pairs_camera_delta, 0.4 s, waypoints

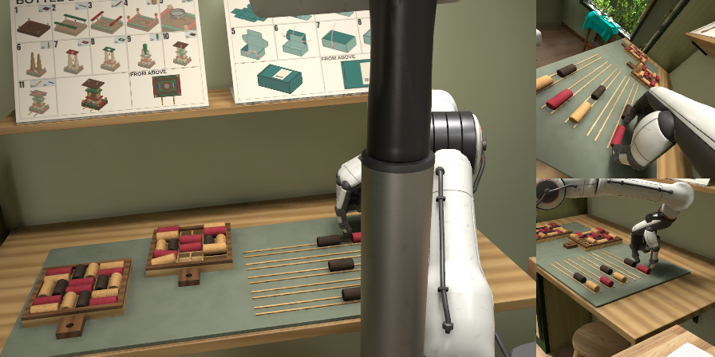R 219 108 1277, 6 93 36, -99 10 -11, 32, tips 21 29 176, 21 103 178, 8 61 105, -14 57 94, -31 55 85. Base. Camera 629, -6 -93 -36

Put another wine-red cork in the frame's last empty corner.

position x=+2 y=+13 z=+5 rotation rx=+0.2 ry=+0.0 rz=+0.0 grip=-14 thumb thumb_x=+2 thumb_y=+15 thumb_z=-2 index index_x=+2 index_y=-16 index_z=-2 middle middle_x=+0 middle_y=+0 middle_z=-2 ring ring_x=+0 ring_y=+0 ring_z=-2 little little_x=+1 little_y=+0 little_z=-2 | base forward=+0 left=+0 turn_left=+0.0
